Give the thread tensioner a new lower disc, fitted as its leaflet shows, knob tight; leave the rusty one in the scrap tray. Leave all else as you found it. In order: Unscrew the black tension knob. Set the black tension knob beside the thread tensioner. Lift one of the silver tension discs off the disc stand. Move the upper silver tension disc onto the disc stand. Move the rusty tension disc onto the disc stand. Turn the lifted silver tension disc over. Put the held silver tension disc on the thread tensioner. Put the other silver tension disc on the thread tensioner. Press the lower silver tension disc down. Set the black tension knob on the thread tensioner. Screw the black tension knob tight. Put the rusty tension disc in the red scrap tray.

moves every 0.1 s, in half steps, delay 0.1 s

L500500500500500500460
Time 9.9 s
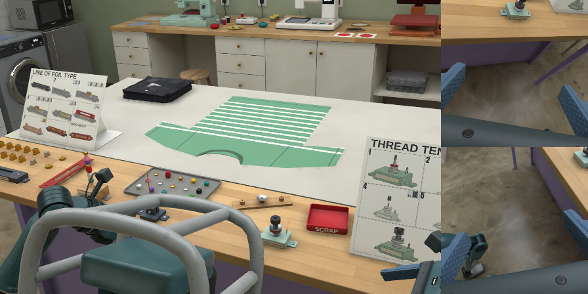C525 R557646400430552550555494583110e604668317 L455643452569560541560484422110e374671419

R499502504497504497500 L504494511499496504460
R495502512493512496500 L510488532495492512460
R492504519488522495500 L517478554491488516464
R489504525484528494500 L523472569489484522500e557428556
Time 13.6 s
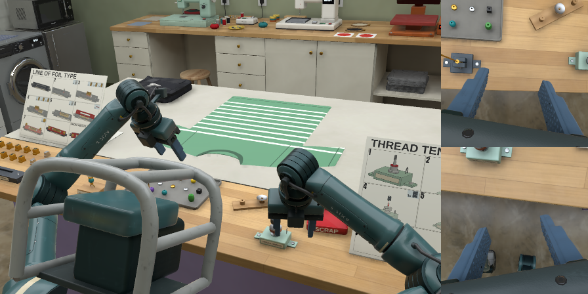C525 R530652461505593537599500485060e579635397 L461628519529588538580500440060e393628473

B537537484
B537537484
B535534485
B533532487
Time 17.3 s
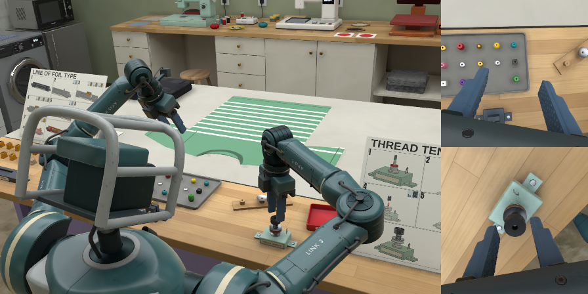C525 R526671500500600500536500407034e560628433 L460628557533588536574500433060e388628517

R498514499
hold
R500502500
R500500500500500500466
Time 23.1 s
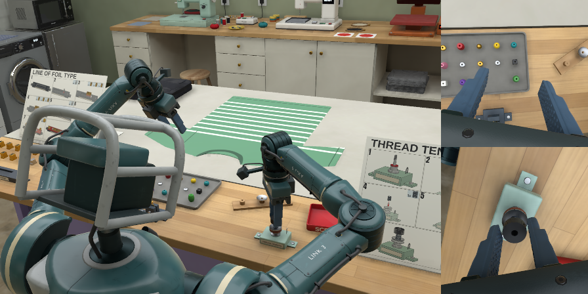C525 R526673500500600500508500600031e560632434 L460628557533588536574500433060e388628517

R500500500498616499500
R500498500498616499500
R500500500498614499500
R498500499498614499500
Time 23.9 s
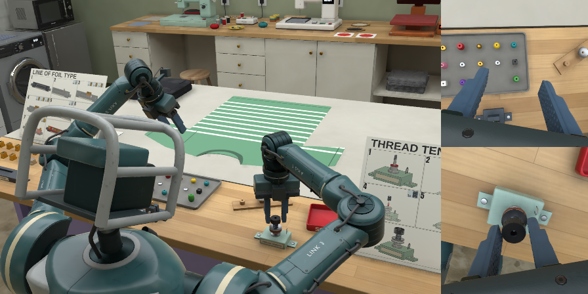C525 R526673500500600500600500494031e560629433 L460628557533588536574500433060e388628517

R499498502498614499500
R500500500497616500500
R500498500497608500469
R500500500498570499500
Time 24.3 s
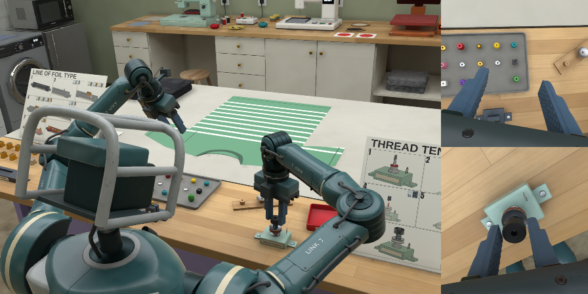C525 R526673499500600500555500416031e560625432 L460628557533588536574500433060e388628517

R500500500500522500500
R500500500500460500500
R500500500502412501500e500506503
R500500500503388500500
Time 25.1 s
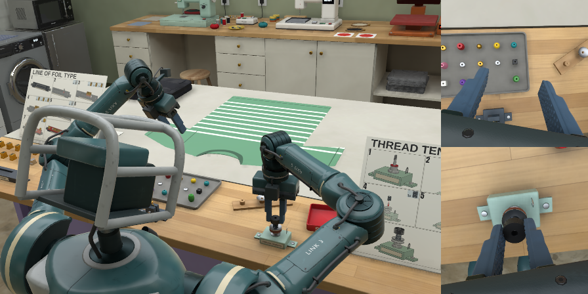C525 R526673500501600500596499473024e560628433 L460628557533588536574500433060e388628517

R501498498503384503500e503506500
R501498498502384501500
R501498498502382501500
R501498498502384501500
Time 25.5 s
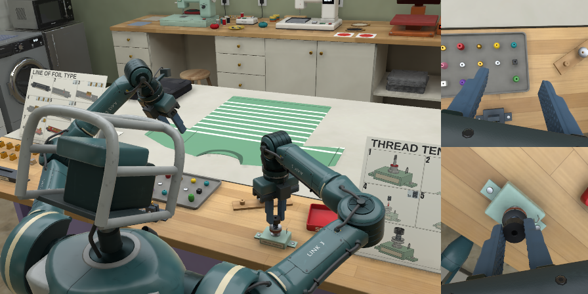C525 R526673500500600500585500553023e560630433 L460628557533588536574500433060e388628517

R501498498502386501500
R501498498502386501500
R501496498502386501500
R501496498503384503500e501502498
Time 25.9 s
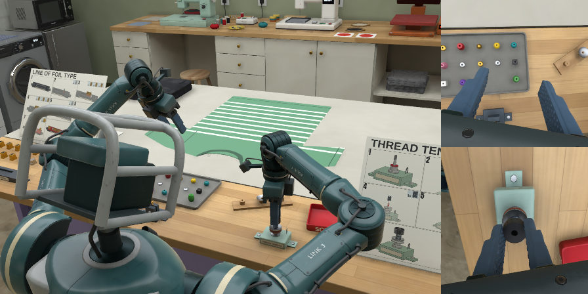C525 R526672500500600500508500600023e560633434 L460628557533588536574500433060e388628517

R501496498503384503500
R501496498502384501500
R501496498503384500500
R501496498504384501500
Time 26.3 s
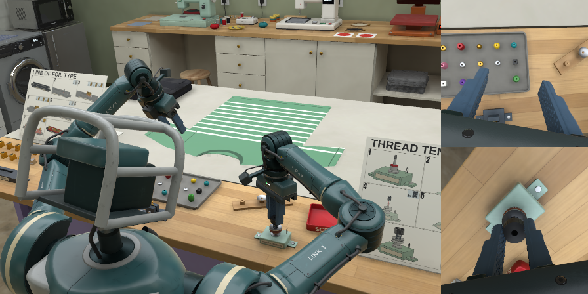C525 R526672500500600499432501573023e560634435 L460628557533588536574500433060e388628517

R501496498503384503500
R501494498503384503500
R501494498503392503500
R501494498502430501500
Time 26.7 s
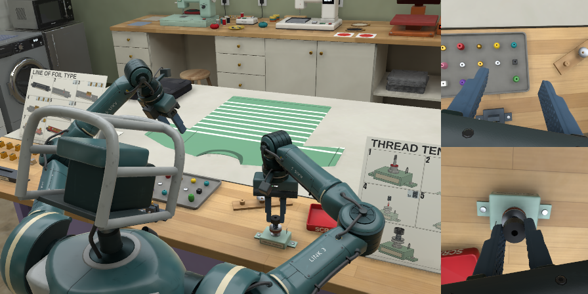C525 R526672500500600500400500499023e560636435 L460628557533588536574500433060e388628517

hold
hold
hold
R500496500502502501510
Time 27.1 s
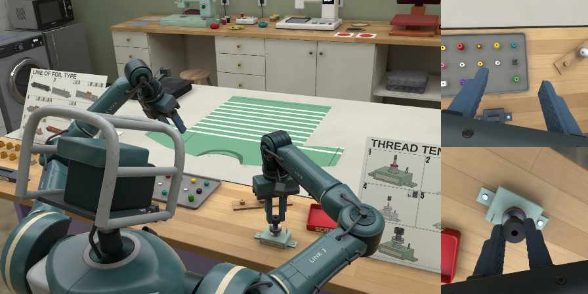C525 R526672500500600500403500478023e560637435 L460628557533588536574500433060e388628517

R500498500502510501508
R500502500500548500500e501490496
R500506500497590500500
R500502500497612500500
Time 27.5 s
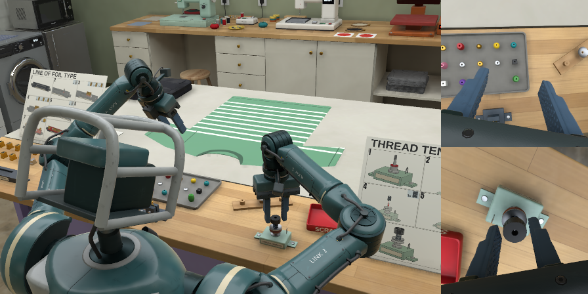C525 R526672500500600500400500500033e561635434 L460628557533588536574500433060e388628517

R500502500497614500500
R500500500498614499500
R500500500498616499500
R500498500498616499500
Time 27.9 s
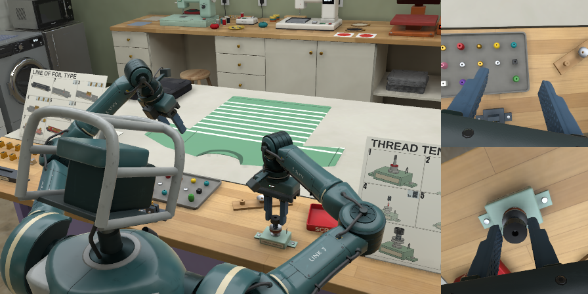C525 R526673500500600500432500573031e561634434 L460628557533588536574500433060e388628517

R500500500497614500500
R500500500497614500500e498486499
R500500500497616500500
R500500500498616499500
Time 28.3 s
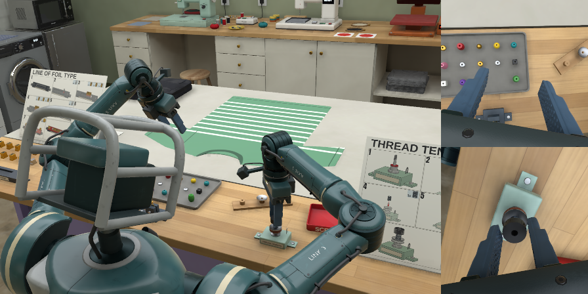C525 R526673500500600500508500600031e560632434 L460628557533588536574500433060e388628517

R500500500498614499500
R500500500498616499500
R500500500497616500500
R500500500497614500500
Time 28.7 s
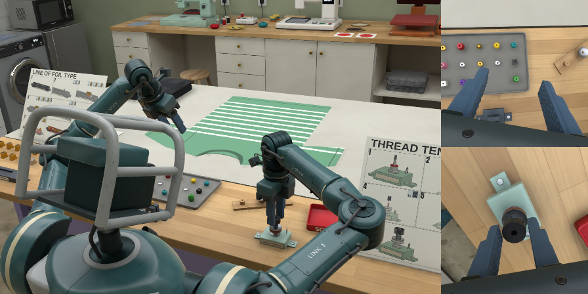C525 R526673500500600500579500562031e560631433 L460628557533588536574500433060e388628517

R500498500498616499500e497482497
R500500500498616499500
R498500499498614499500
R500500500497616500500
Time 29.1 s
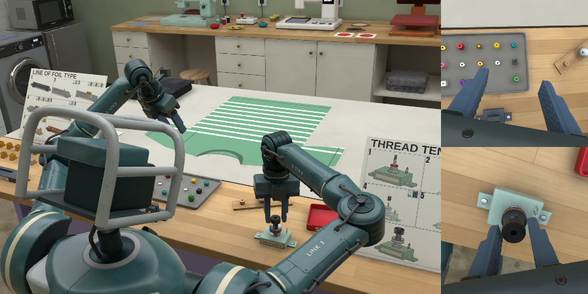C525 R526673500500600500599500484031e560628433 L460628557533588536574500433060e388628517

R500500500497616500500
R500500500498616499500
R500500500498606499469
R500498500498570499500
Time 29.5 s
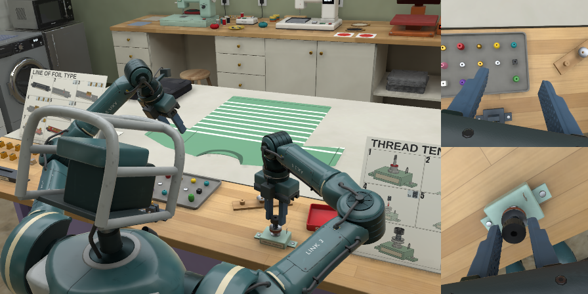C525 R526673499500600500554500416031e560626432 L460628557533588536574500433060e388628517

R500500500499520502500
R500500500500460500500e500500500
R500498500502412501500
R500498500503390500500
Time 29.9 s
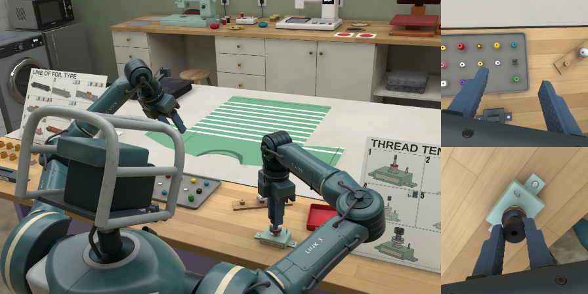C525 R526673500500600500554500416024e560626432 L460628557533588536574500433060e388628517

R500498500502384501500
R500498500502384501500
R500498500503384503500e502506501
R500496500503384503500
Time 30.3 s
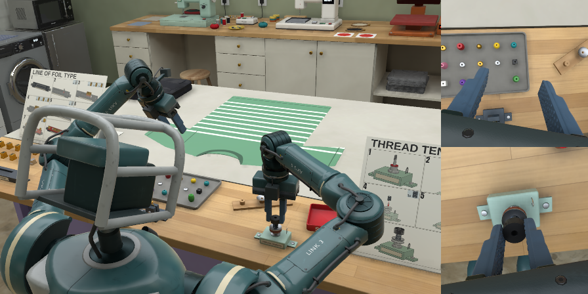C525 R526673500501600499599499483024e560628433 L460628557533588536574500433060e388628517

R500496500503384503500
R500496500503386503500
R500496500502386501500
R500496500502384501500
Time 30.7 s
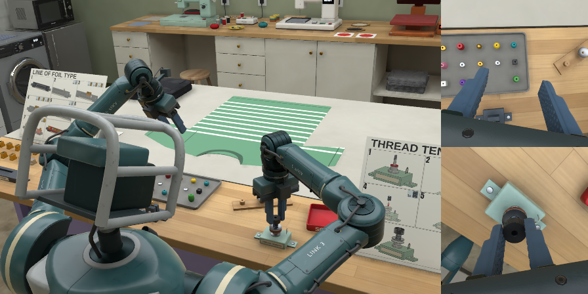C525 R526672500500600500579500562024e560631434 L460628557533588536574500433060e388628517

R500496500502384501500
R500494500502384501500
R500494500502384501500e500502500
R500494500503384503500
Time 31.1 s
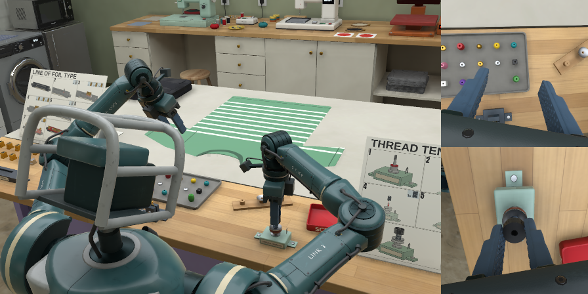C525 R526672500500600499508501600024e560633434 L460628557533588536574500433060e388628517

R500494500503384503500
R500494500503386500500
R498494499503386500500
R500494497503382500500
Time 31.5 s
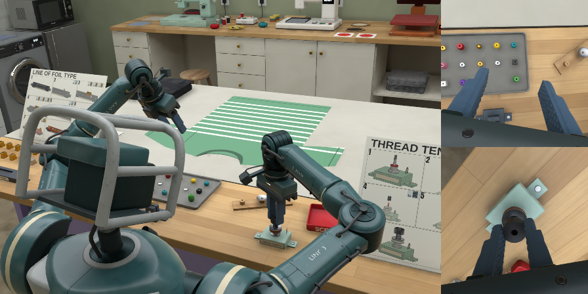C525 R526672500500600500432500573024e560635435 L460628557533588536574500433060e388628517

R500492497502382501500
R500492497502386501500e499498502
R501492498502392501500e499498502
R501492498502430501500e500498500
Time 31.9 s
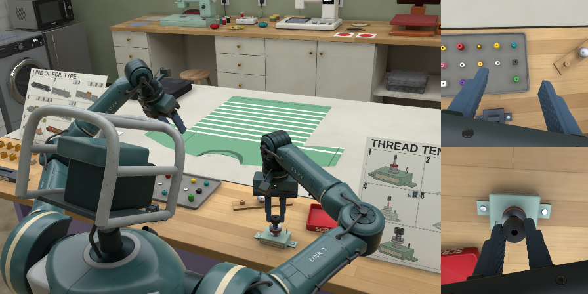C525 R526672500501600500400501499023e560636435 L460628557533588536574500433060e388628517

hold
hold
hold
R501496498499502502510
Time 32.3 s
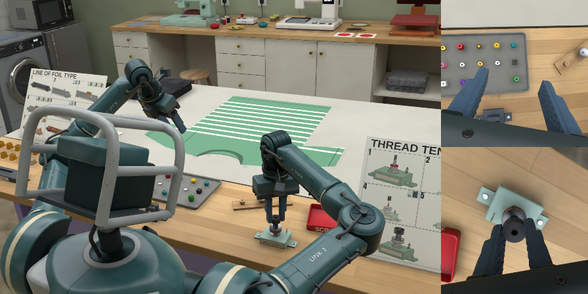C525 R526672500501600500403501478023e560636435 L460628557533588536574500433060e388628517

R501498498499510502508
R500504497500548500500
R498508499498590499500
R500504500497610500500
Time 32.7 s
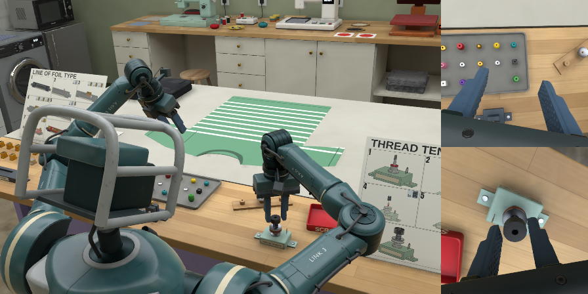C525 R526672499500600500400500491031e561636435 L460628557533588536574500433060e388628517

R500502500497614500500
R500502500498614499500
R500500500498614499500
R500500500498616499500e498488499
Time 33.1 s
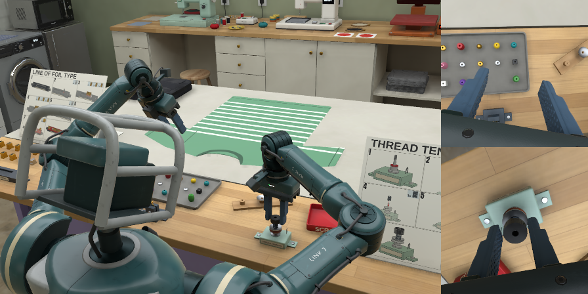C525 R526672500500600500431500573031e561635434 L460628557533588536574500433060e388628517

R500500500497618500500
R500500500497616500500
R500500500498616499500
R500500500498616499500
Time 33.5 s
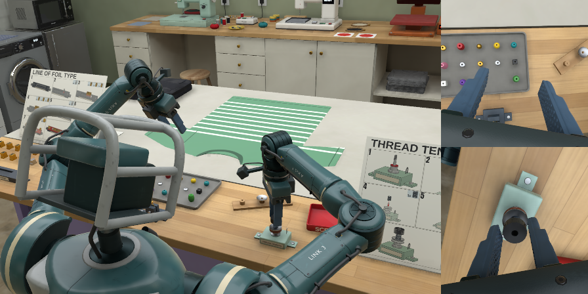C525 R526673500500600500508500600031e560633434 L460628557533588536574500433060e388628517

R500498500498616499500e500484494
R500498500498614499500
R500498500498616499500
R499500502497616500500
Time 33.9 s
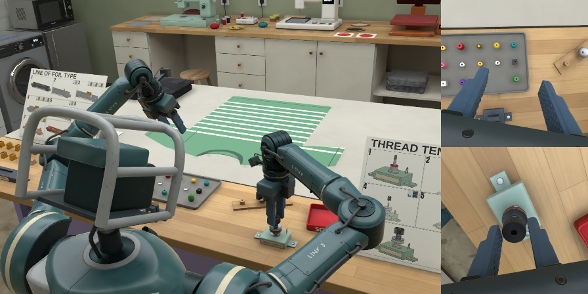C525 R526672499500600500572500570031e560631433 L460628557533588536574500433060e388628517

R500500500498614499500
R500500500498616499500
R500500500498616499500
R500500500498616499500e498484496
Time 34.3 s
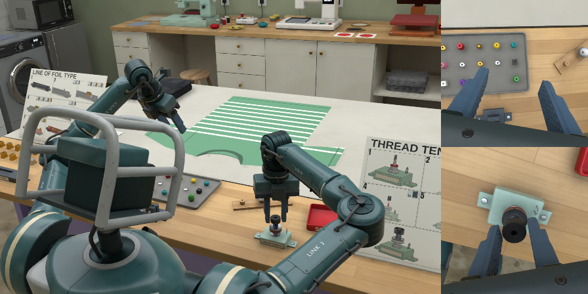C525 R526672500500600500599500484031e560629433 L460628557533588536574500433060e388628517

R500500500498616499500
R500500500497616500500
R500500500497606500469
R499500502500570500500
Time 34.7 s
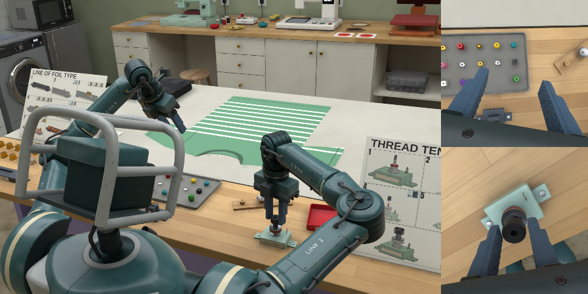C525 R526672499500600500554500416030e559626432 L460628557533587536574500433060e388628517

R500500500500520500500
R500500500500460500500
R500498500502412501500
R500498500503388500500
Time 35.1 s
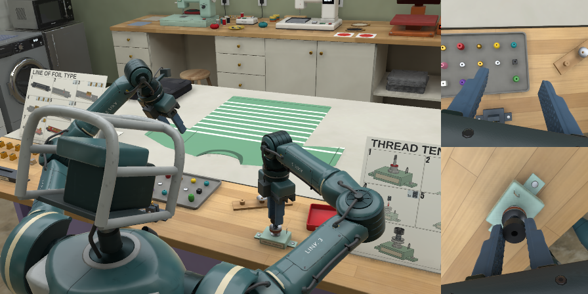C525 R526672500500600500554500416025e560627433 L460628557533588536574500433060e388628517

R500498500504384501500e503508500
R500498500503384503500
R500498500503384503500
R500498500503384503500
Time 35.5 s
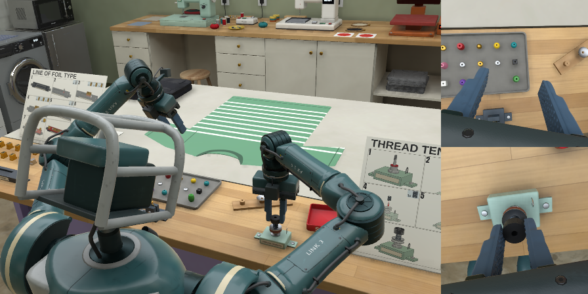C525 R526672500501600500599499483025e560629433 L460628557533588536574500433060e388628517

R500498500503384503500
R500498500502384501500
R501496498502384501500e501502498
R501496498502386501500
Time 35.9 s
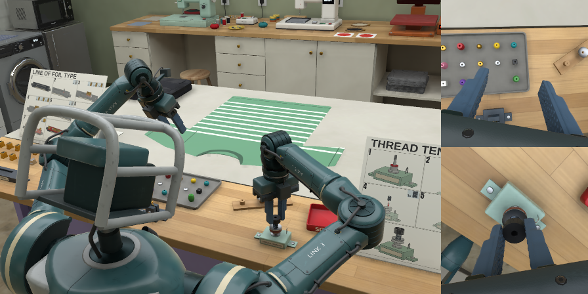C525 R526672500500600500579500561025e560631434 L460628557533588536574500433060e388628517

R501496498502384501500
R501496498502384501500
R500496500502382501500
R500496500502384501500
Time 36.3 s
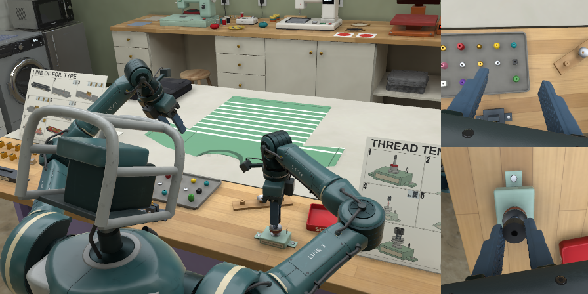C525 R526672500500600500518500598025e560632434 L460628557533588536574500433060e388628517

R500496500503384503500
R501496498503384503500
R501494498504384501500e501500498
R501494498503386500500
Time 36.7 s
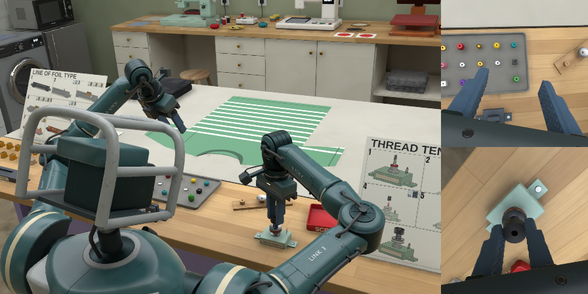C525 R526672500500600499431500573025e560635435 L460628557533588536574500433060e388628517

R500494500502386501500
R500494500502384501500
R500494500503390503500
R501494498503430503500
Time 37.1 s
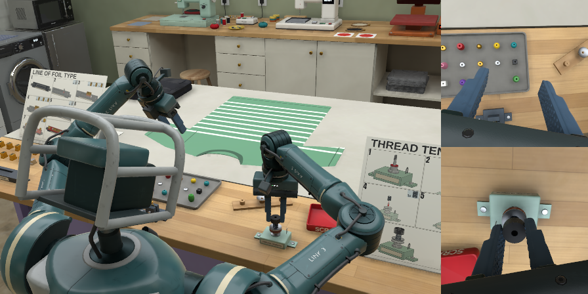C525 R526672500501600499400501500025e560636435 L460628557533588536574500433060e388628517

R501494498502472501500
hold
R500494500500500500500
R500494500500500500510
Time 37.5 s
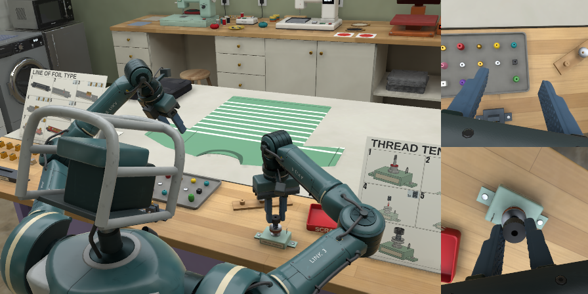C525 R526672500500600500402500478025e560637435 L460628557533588536574500433060e388628517

R500496500500502500506
R500500497500510500500
R498506499497548500500
R500506500497588500500
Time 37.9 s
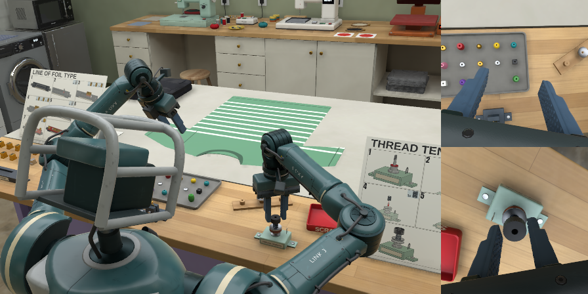C525 R526671499500600500401500484031e561636435 L460628557533588536574500433060e388628517

R500504500498610499500e500486497
R500500500498616499500
R500498500497614500500
R500500500497616500500
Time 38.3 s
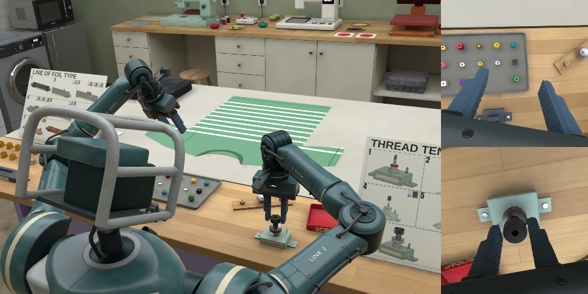C525 R526672499500600500413500549031e561634434 L460628557533588536574500433060e388628517

R500500500498614499500
R500500500498618499500
R500500500498616499500
R500500500497616500500
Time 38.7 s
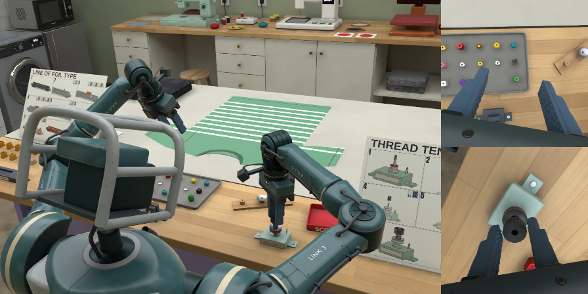C525 R526672500500600500487500599031e560633434 L460628557533588536574500433060e388628517

R500500500497616500500
R500500500498616499500
R500500500498616499500e500482494
R500500500498614499500
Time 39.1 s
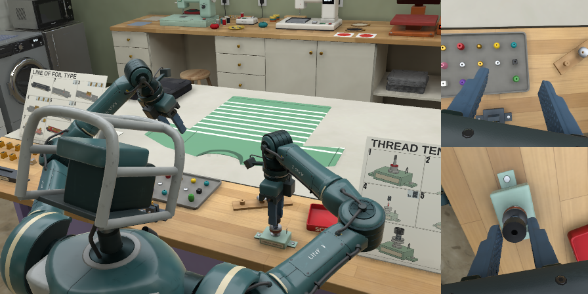C525 R526672500500600500557500582031e560632434 L460628557533588536574500433060e388628517

R500500500498616499500
R500500500497614500500
R500500500497616500500
R500500500498614499500
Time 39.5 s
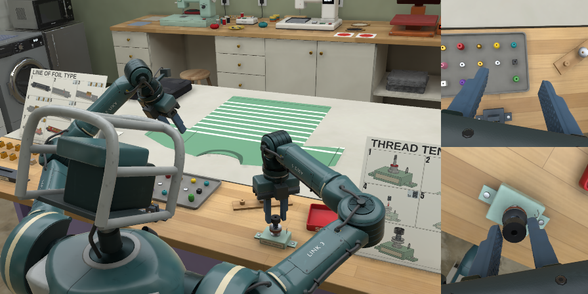C525 R526672499500600500599500514031e560629433 L460628557533588536574500433060e388628517

R500498500498616499500
R500498500498616499500
R500500500497616500500
R500500500497606500469e497486497
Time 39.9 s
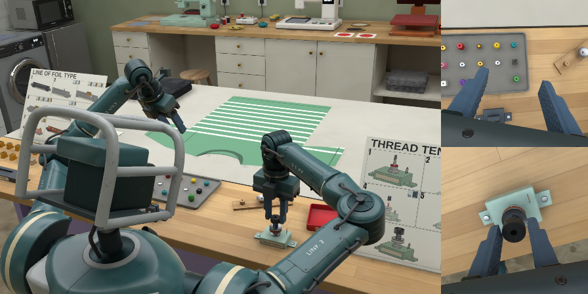C525 R526672499500600500570500429031e560627432 L460628557533588536574500433060e388628517

R500500500498570499500
R499500502500520500500
R500500500500460500500
R500500500502412501500
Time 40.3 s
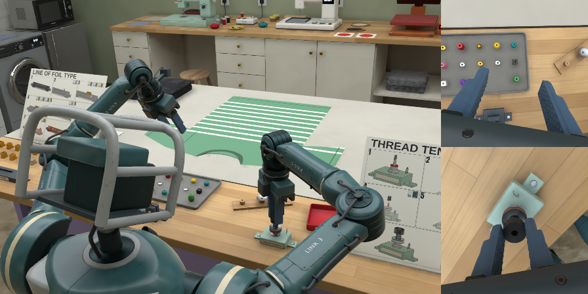C525 R526672500500600500540500409025e559626432 L460628557533588536574500433060e388628517

R500498500503390500500
R500498500503384500500
R500498500503386503500e502506501
R500498500503384503500
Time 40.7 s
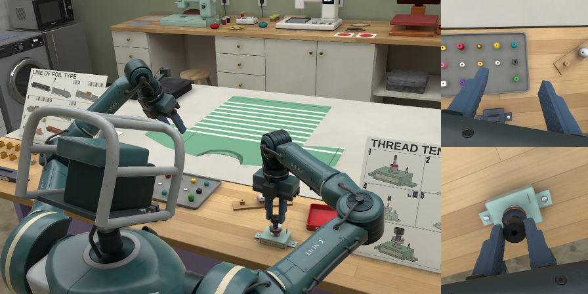C525 R526672500501600500589499454025e560628433 L460628557533588536574500433060e388628517

R501498498503386503500
R501498498503384503500
R501496498502384501500
R501496498502386501500
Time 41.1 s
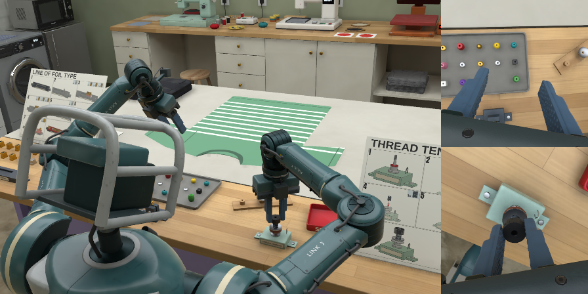C525 R526672500500600500590500545025e560631434 L460628557533588536574500433060e388628517

R501496498502386501500
R501496498503386503500
R501496498502384501500e500502500
R501496498502386501500
